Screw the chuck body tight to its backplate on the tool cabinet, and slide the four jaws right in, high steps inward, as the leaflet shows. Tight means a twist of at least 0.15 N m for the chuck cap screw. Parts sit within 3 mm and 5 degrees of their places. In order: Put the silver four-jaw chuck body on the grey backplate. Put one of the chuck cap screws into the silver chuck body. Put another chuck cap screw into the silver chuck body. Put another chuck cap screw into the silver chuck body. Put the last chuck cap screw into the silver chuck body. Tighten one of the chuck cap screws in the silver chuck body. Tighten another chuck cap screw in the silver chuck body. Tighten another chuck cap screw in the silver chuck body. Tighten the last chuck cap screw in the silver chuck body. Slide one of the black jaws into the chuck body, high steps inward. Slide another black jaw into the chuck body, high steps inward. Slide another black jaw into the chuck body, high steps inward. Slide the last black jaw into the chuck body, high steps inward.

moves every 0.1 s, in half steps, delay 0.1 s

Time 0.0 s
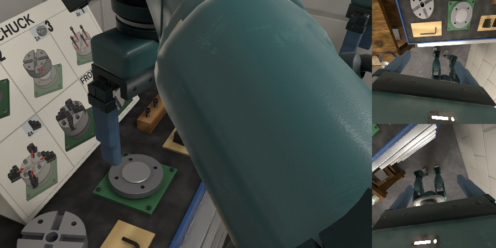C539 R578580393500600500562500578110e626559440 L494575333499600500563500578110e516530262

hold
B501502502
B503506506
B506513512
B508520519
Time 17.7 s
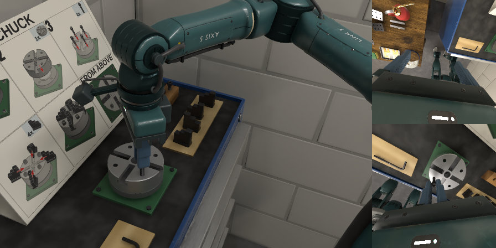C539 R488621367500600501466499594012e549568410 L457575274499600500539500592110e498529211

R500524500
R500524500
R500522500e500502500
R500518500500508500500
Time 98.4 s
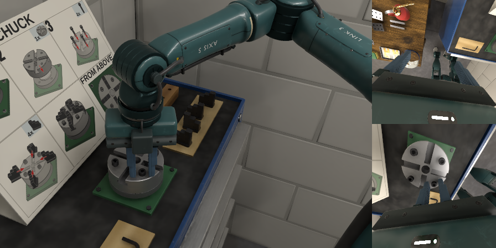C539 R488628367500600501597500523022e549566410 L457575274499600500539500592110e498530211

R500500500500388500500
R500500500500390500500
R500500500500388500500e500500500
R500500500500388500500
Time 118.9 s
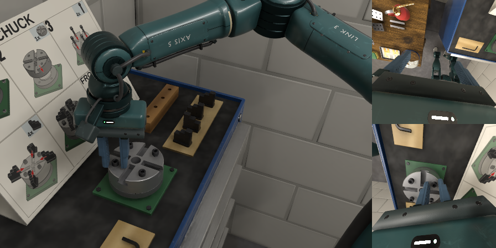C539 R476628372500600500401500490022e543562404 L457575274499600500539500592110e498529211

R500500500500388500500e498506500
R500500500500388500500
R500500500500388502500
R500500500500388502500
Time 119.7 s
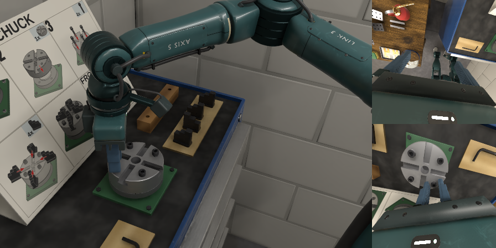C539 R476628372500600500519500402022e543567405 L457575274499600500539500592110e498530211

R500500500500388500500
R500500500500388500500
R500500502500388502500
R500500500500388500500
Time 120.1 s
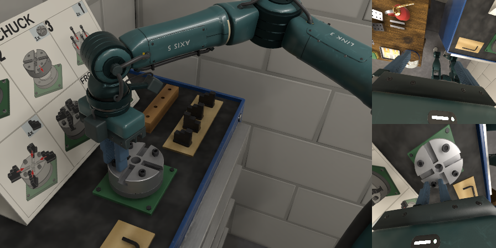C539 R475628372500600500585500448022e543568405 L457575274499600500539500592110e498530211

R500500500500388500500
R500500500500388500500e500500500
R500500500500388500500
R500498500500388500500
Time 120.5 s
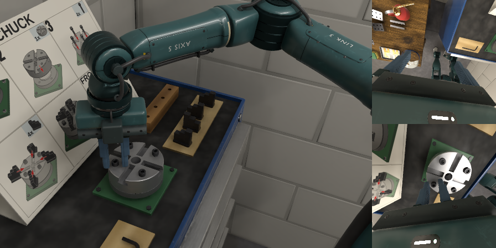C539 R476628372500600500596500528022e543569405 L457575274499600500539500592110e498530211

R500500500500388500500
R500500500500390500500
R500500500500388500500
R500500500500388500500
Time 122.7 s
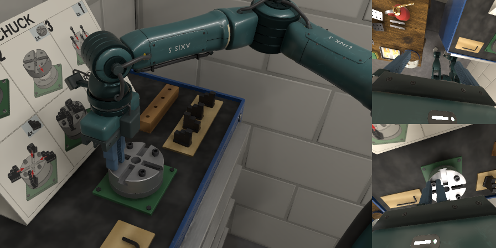C539 R476628372500600500547500588012e543571406 L457575274499600500539500592110e498529211

R500500500500612500500
R500500500500612500500
R500500500500612500500
R500500502500612500500e500488498
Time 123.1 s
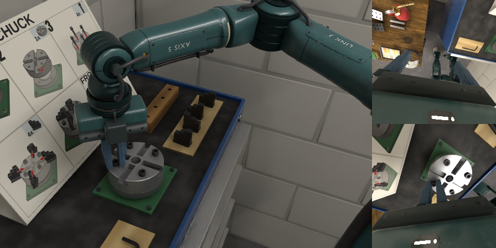C539 R475628372500600501597500525012e542569405 L457575274499600500539500592110e498530211

R500500502500612500500
R500500502500612500500
R502500500500612500500
R502500500500612500500
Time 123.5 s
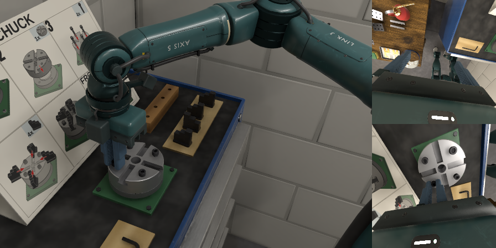C539 R475628372500600501584500445012e542568405 L457575274499600500539500592110e498529211

R502500500500612500500
R502500500500612500500
R502500500500612500500e502486498
R502500500500612500500
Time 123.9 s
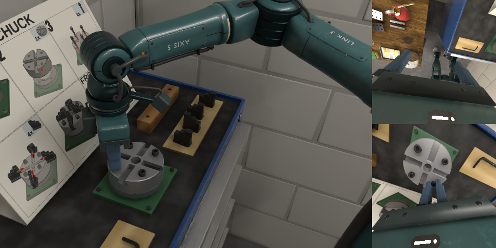C539 R475628372500600501516501401012e542567405 L457575274499600500539500592110e498529211

R502500500500612500500
R502500498498612500500
R502500498498612500500
R502500498498610500500
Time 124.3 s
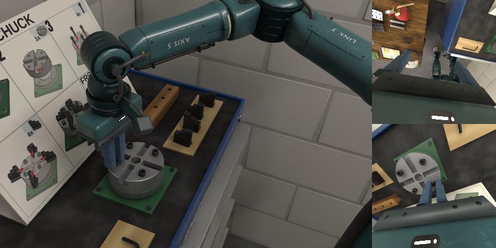C539 R475628372500600501437500422012e543564404 L457575274499600500539500592110e498530211

R502500498500612500500
R502500498500612500500e499482494
R502500496498612500500
R502500496498610500500
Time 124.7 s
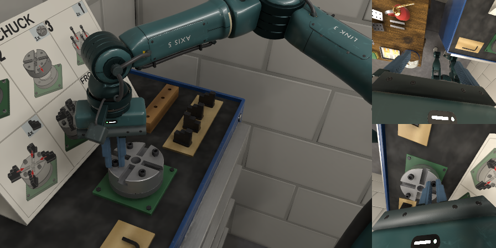C539 R475628372500600501400500493012e543562404 L457575274499600500539500592110e498530211

R500500496498610500500
R500500496498604500514
R500500496498566500510
hold
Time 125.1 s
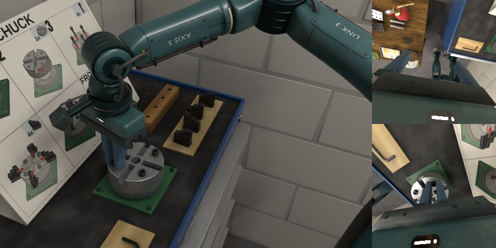C539 R476628372500600501426499567016e543560403 L457575274499600500539500592110e498530211

R500500502500504500500
R500500502500492500500
R500500502500454500500
R500500500500412500500
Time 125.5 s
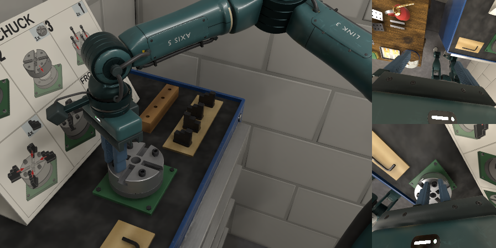C539 R476628372500600501432500574022e543560403 L457575274499600500539500592110e498530211

R500500500500392500500
R500500500500390500500
R500498500500388500500
R500500500500386500500e500506502
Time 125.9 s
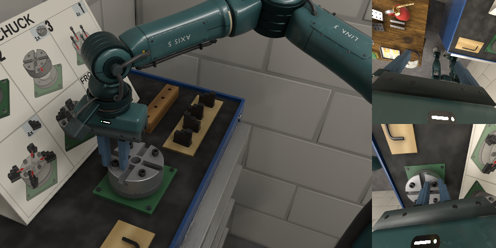C539 R475628372500600500401500511022e543562404 L457575274499600500539500592110e498530211

R500500500500388500500
R498500500502388502500
R500500500500388502500
R500500500500388500500
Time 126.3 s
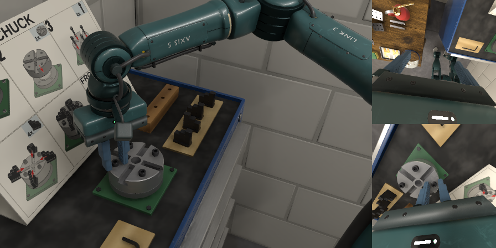C539 R475628372500600501425500434022e543564404 L457575274499600500539500592110e498529211

R500500500500388500500
R500500500500388500500e500502500
R500500500502388500500
R500500500502388500500
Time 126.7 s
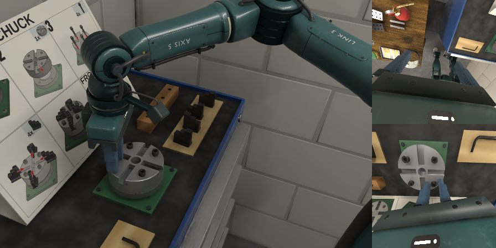C539 R475628372500600500498500400022e543566405 L457575274499600500539500592110e498530211

R500500500500388500500
R500500500500388500500
R500500500500388500500
R500500500500388500500
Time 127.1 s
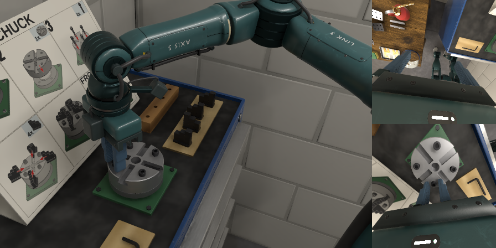C539 R475628372500600501573501431022e543568405 L457575274499600500539500592110e498530211

R500500502500388500500
R500500500500388500500e500500500
R500500500500388500500
R500498500500386500500
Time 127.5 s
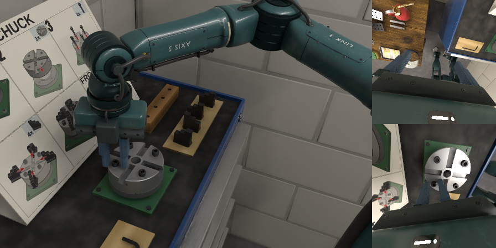C539 R475628372500600500600500507022e543569405 L457575274499600500539500592110e498530211

R500500500500388500500
R500500500502388500500
R500500500502388500500
R500500498500388500500
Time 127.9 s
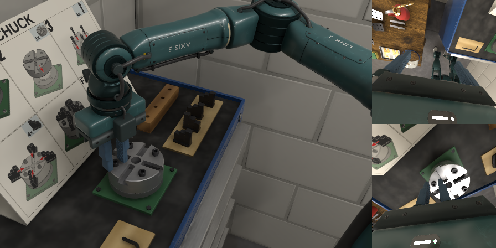C539 R475628372500600501562500579022e543570406 L457575274499600500539500592110e498530211

R500500500500388500500e500498500
R500500500500396500500
R500500500500434500500
hold
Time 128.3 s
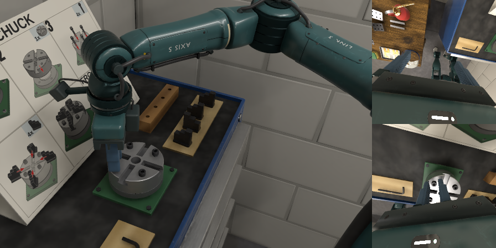C539 R475628372500600500486500599022e543571406 L457575274499600500539500592110e498530211

R500500500500496500500
hold
hold
R500500500500500500478
hold
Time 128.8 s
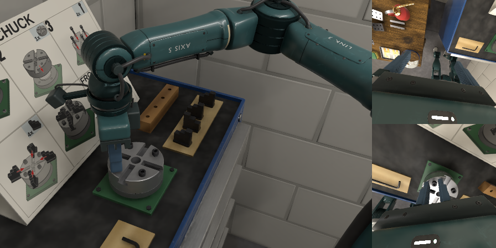C539 R476628372500600500475500597022e543571406 L457575274499600500539500592110e498530211

hold
hold
R500498500500508500500
R500498500500546500500
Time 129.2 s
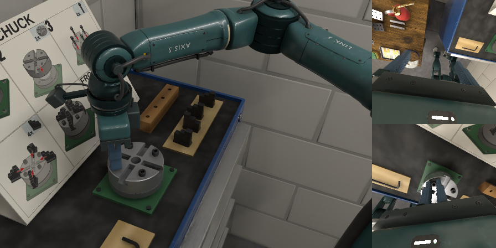C539 R475628372500600500475500597012e543571406 L457575274499600500539500592110e498530211

R500498500500588500500
R500498500500608500500
R500498500500612500500
R500498500500612500500
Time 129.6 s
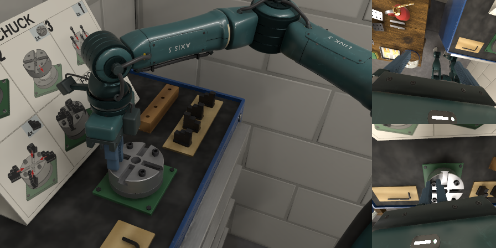C539 R475628372500600500528500596012e543571406 L457575274499600500539500592110e498530211

R500498500500612500500e500488498
R500498500500610500500
R500498500500610500500
R500498500500612500500
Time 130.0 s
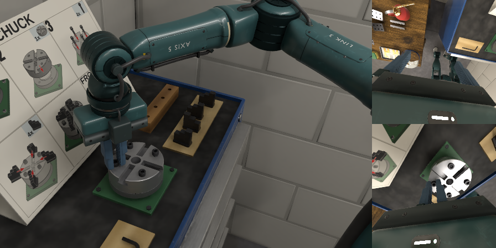C539 R475628372500600501590500544012e543569405 L457575274499600500539500592110e498529211

R500498500500614500500
R500498500500612500500
R500498500500612500500
R500498500500610500500e502486498
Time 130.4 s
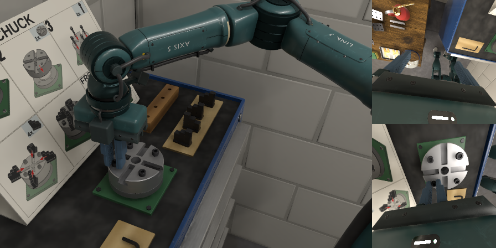C539 R475628372500600501593500463012e542569405 L457575274499600500539500592110e498529211

R500498500500612500500
R502498500500612500500
R502498500500612500500
R502498500500612500500
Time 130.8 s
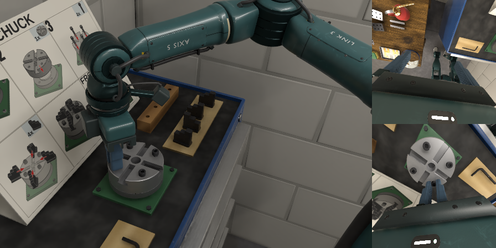C539 R475628372500600501536501407012e542567405 L457575274499600500539500592110e498530211

R502498500500612500500
R502498500500612500500
R502498498500612500500e502486498
R502500498500612500500
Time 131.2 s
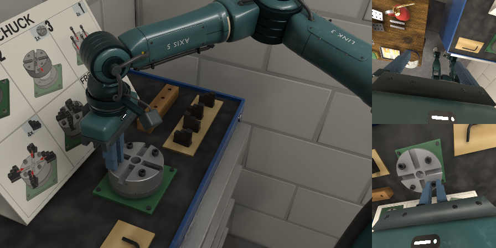C539 R475628372500600501455501410012e542566404 L457575274499600500539500592110e498530211

R502500498500612500500
R502500498500612500500
R500500498500612500500
R500500498500612500500
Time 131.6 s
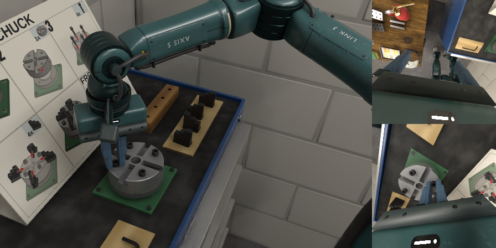C539 R475628372500600501404500473012e543563404 L457575274499600500539500592110e498530211

R500500498500612500500e499484494
R500500498500610500500
R500500498500604500514
R500500498500566502510
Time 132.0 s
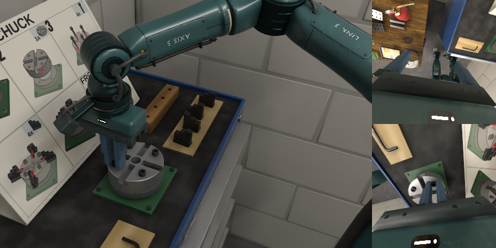C539 R475628372501600501415500552012e542560403 L457575274499600500539500592110e498530211

R500500500500524500500
hold
R500500502500492500500
R500500500500454500500
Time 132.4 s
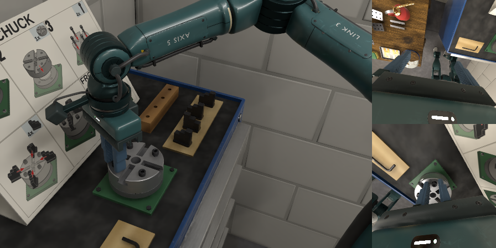C539 R475628372500600501434500575022e542560403 L457575274499600500539500592110e498530211

R500500500500412500500
R500500500500392500500
R500500500500388500500
R500498500500388500500
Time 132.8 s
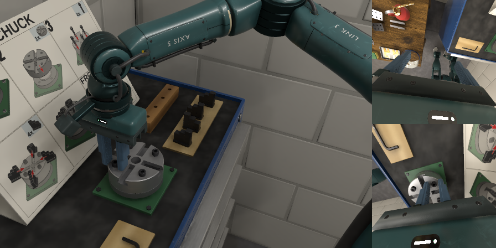C539 R475628372500600501405500531022e542562403 L457575274499600500539500592110e498530211

R500500500500388500500
R500500500500388500500e500506502
R500500500500388500500
R500500500500388500500
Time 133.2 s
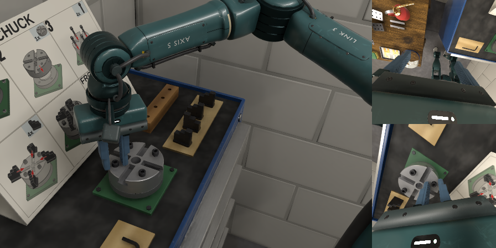C539 R475628372500600501413501451022e542564404 L457575274499600500539500592110e498530211

R500500500500386500500
R500500500500388500500
R500500502500388500500e502502502
R500500500500390500500
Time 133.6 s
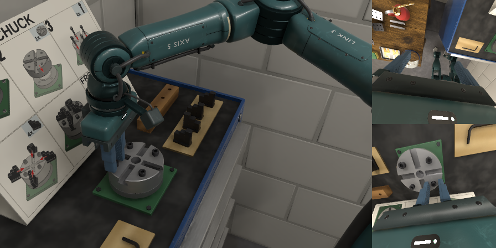C539 R475628372500600501479501402022e542566405 L457575274499600500539500592110e498530211

R500498500500388500500
R500500500500388500500
R500500500500388500500
R500500500500388500500
